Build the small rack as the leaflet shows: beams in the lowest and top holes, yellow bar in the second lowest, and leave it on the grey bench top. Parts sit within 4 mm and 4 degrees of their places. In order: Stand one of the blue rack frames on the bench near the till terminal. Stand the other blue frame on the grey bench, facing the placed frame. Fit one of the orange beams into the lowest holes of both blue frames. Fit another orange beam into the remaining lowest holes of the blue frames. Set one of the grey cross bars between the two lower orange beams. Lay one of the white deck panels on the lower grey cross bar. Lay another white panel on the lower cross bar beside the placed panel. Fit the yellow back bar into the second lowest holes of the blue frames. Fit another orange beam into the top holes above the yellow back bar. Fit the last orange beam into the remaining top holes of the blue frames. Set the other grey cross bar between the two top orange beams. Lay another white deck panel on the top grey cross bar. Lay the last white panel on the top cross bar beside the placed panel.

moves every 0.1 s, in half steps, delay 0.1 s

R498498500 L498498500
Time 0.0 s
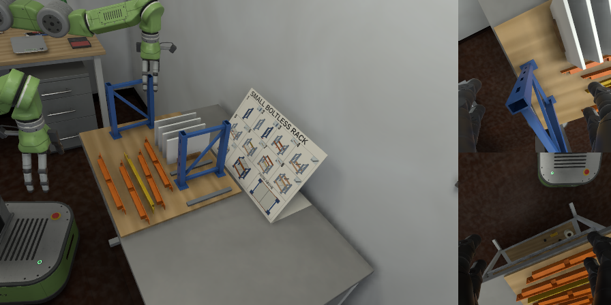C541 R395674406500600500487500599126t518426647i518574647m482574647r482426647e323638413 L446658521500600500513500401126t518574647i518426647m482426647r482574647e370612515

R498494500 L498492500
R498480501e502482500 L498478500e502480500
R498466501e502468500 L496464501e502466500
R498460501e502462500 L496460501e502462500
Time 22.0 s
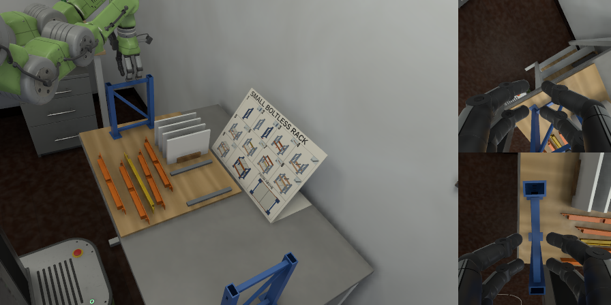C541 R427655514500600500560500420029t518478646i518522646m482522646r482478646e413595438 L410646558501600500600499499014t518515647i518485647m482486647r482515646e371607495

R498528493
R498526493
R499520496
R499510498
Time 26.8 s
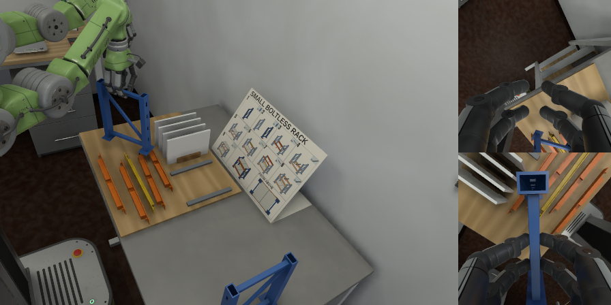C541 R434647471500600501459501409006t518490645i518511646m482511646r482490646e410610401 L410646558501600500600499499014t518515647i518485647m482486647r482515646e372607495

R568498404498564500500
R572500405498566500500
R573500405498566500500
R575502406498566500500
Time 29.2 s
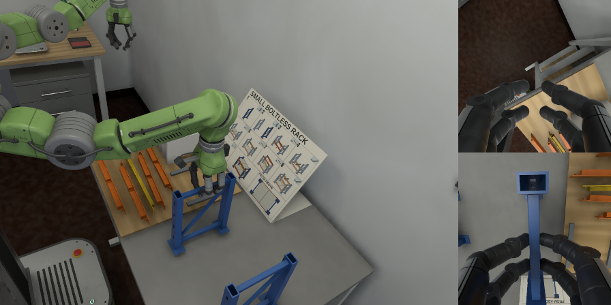C541 R507662391500600500446500584006t518490645i518511646m482511646r482490646e434620377 L410646558500600500600500499014t518515647i518485647m482486647r482515646e372608495

hold
hold
R496498499
R496500501
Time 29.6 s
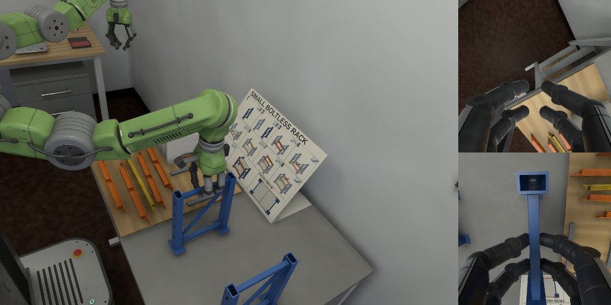C541 R507662391500600500446500584006t518490645i518511646m482511646r482490646e433620377 L410646558500600500600500499014t518515647i518485647m482486647r482515646e372608495

hold
hold
hold
R498502500
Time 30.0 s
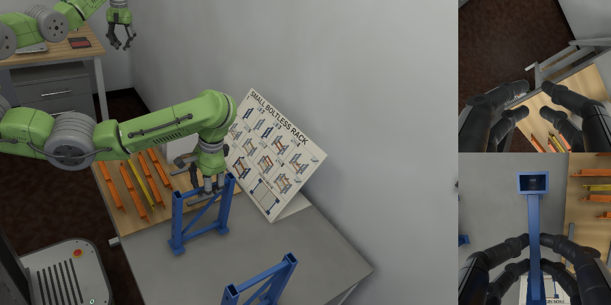C541 R506662392500600500446500584006t518490645i518511646m482511646r482490646e433620377 L410646558500600500600500499014t518515647i518485647m482486647r482515646e372608495

R496510499502502500500
R496512499
R499510498500500500500
R498506500
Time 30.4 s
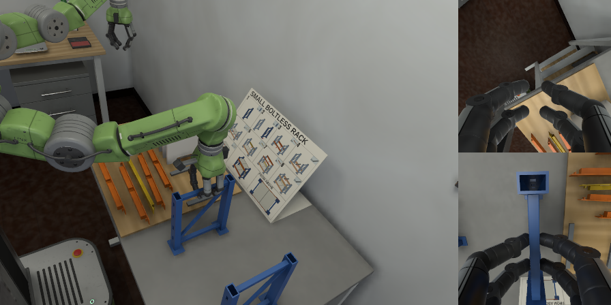C541 R506665392499600501447499585006t518490645i518511646m482511646r482490646e433621377 L410646558500600500600500499014t518515647i518485647m482486647r482515646e372608495

R498500500
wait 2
Rt500511495i500482492m500482491r500518491
Rt500501500i500499500m500499500r500501500
Rt500499500i500501500m500501500r500499500
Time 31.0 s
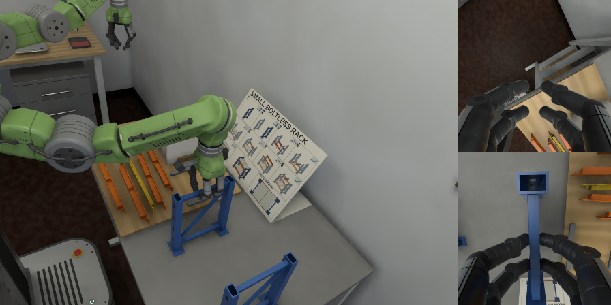C541 R506665392499600501447499585007t518489646i518512646m482512646r482489646e433622377 L410646558500600500600500499014t518515647i518485647m482486647r482515646e372608495

Rt500499500i500501500m500501500r500499500
Rt500498499i500502499m500501499r500499499
Ri500502500m500502500r500498500
Rt500493500i500508500m500508500r500492500
Rt500493501r500491500
Ri500505500r500494500
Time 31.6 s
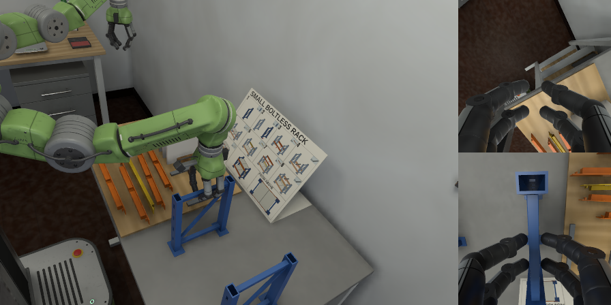C541 R506666392499600501447499585019t518483645i518517646m482517646r482483646e433622377 L410646558500600500600500499014t518515647i518485647m482486647r482515646e372608495

hold
hold
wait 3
R498488500
R498470500
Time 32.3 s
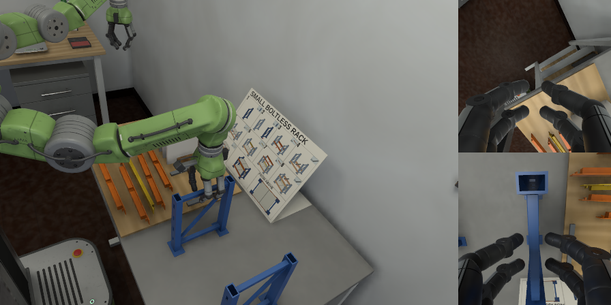C541 R506666392499600501447499585026t518479646i518520646m482521646r482479646e433622377 L410646558500600500600499499014t518515647i518485647m482486647r482515646e372608495

R493460502
R485460509
R469464523
R451468539
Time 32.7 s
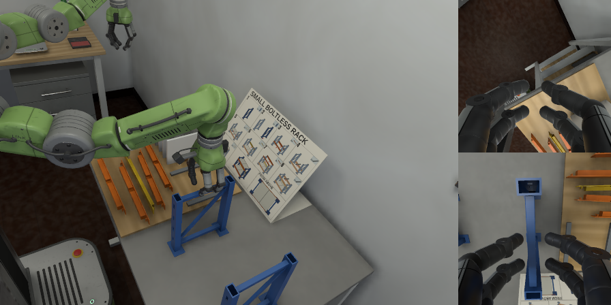C541 R505659393500600501447499585026t518479646i518520646m482521646r482479646e433618377 L410646558500600500600500499014t518515647i518485647m482486647r482515646e372608495

R443472547
R447476548
R457480541
R470486528
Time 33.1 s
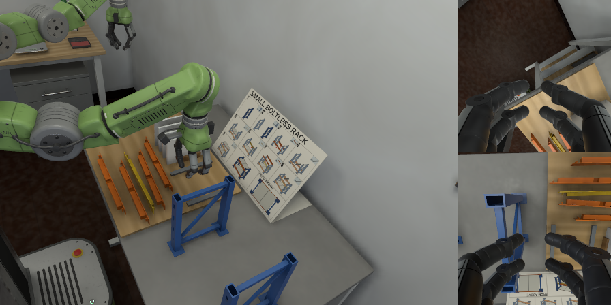C541 R495653402500600500447500585026t518479646i518520646m482521646r482479646e425616379 L410646558500600500600500499014t518515647i518485647m482486647r482515646e372608495

R484492515
R493498504
hold
hold
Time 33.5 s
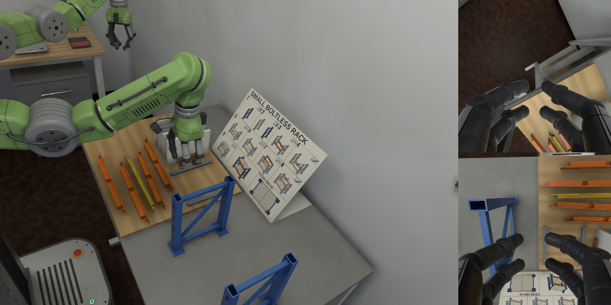C541 R490651406500600500447500585026t518479646i518520646m482521646r482479646e423614379 L410646558500600500600500499014t518515647i518485647m482486647r482515646e372608495

hold
B500499500
B496493500
B488483500
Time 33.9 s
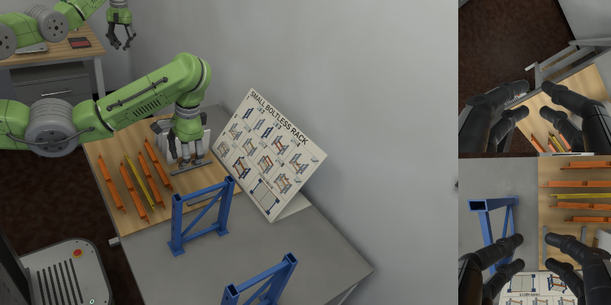C541 R490651406499600500447499585026t518479646i518520646m482521646r482479646e423614379 L410646558501600500600499499014t518515647i518485647m482486647r482515646e372608495

B479471499
L498490483502500500500 B473460499
B468453499
B466450499
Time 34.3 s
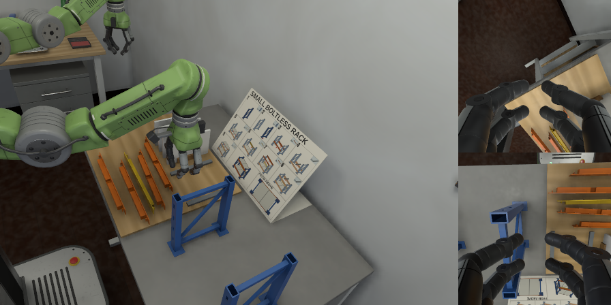C541 R490651394500600500447500585026t518479646i518520646m482521646r482479646e422614365 L410647546500600499600500499014t518515647i518485647m482486647r482515646e371608481

B466450499
B469454499
B474462500
B481472500
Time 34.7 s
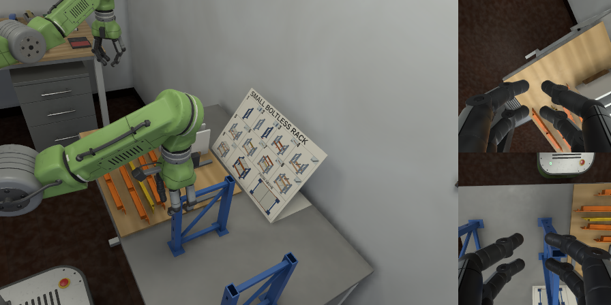C541 R489651365499600501447499585026t518479646i518520646m482521646r482479646e422614340 L409645517500600500600500498014t518515647i518485647m482486647r482515646e371608456

B488483500
hold
hold
hold
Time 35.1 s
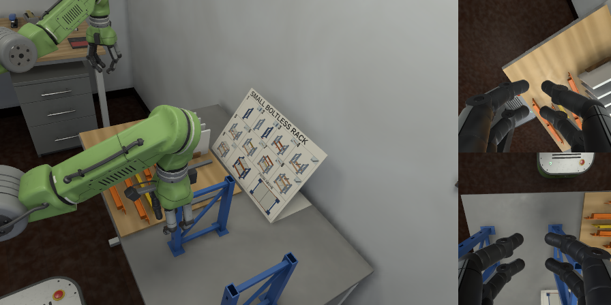C541 R489651356499600501447499585026t518479646i518520646m482521646r482479646e421614330 L409645507500600500600500498014t518515647i518485647m482486647r482515646e370608446

hold
hold
hold
hold
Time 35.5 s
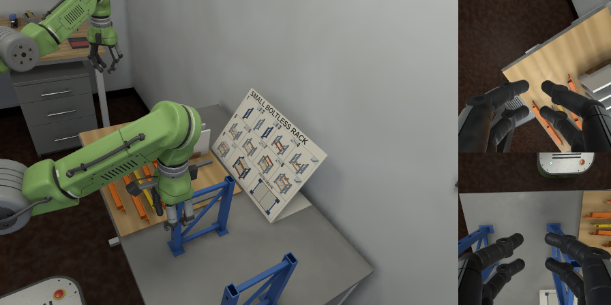C541 R489651358499600500447500585026t518479646i518520646m482521646r482479646e421614330 L409646510500600499600500498014t518515647i518485647m482486647r482515646e370608446

hold
hold
hold
R486506513500496500500
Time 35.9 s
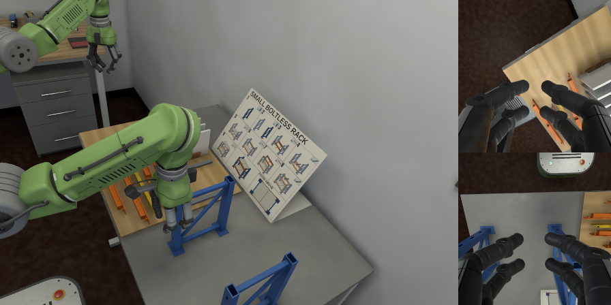C541 R489651356499600501447499585026t518479646i518520646m482521646r482479646e421614330 L409646508500600500600500498014t518515647i518485647m482486647r482515646e370608446

R472516528500490500500
R453530546500482500500
R441538563500474500500e469522507
R431544576500466500500e466516506
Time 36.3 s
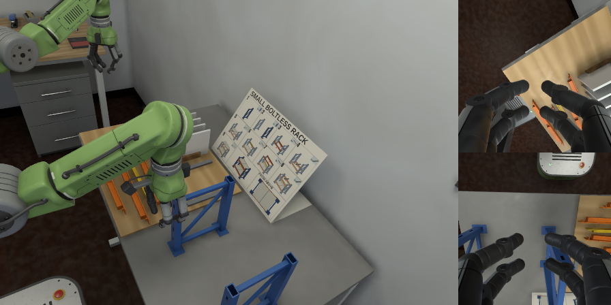C541 R484654363499600500441499581026t518479646i518520646m482521646r482479646e418617331 L409646509500600500600500498014t518515647i518485647m482486647r482515646e370608446

R428548581502460500500e469516507
R428552583502456500500
R429552585502454500500
R433550586502450500500
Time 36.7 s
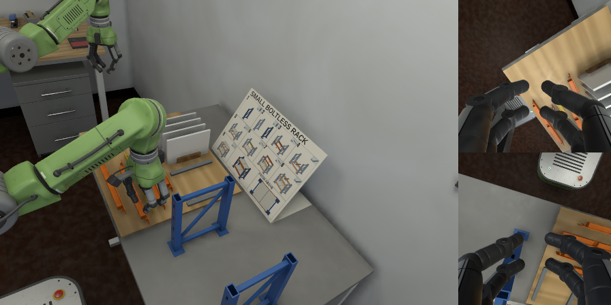C541 R469665380499600500421500561026t518479646i518520646m482521646r482479646e411622332 L409646509500600500600500498014t518515647i518485647m482486647r482515646e370608446

R433552584502448500500
R433552584502446500500
R433552584502446500500
R433552584502446500500
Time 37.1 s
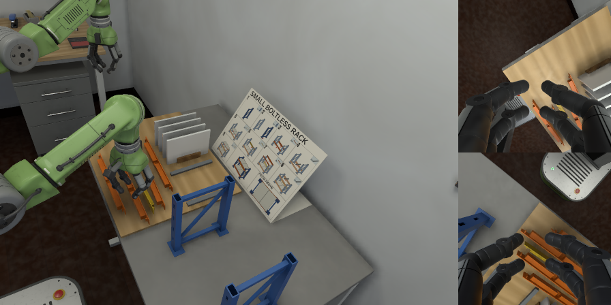C541 R454676398499600499404500528026t518479646i518520646m482521646r482479646e410627337 L409646509500600500600500498014t518515647i518485647m482486647r482515646e370608446

R433552586502446500500
R435552585504446501500
R436554583504448501500
R439554577504452501500
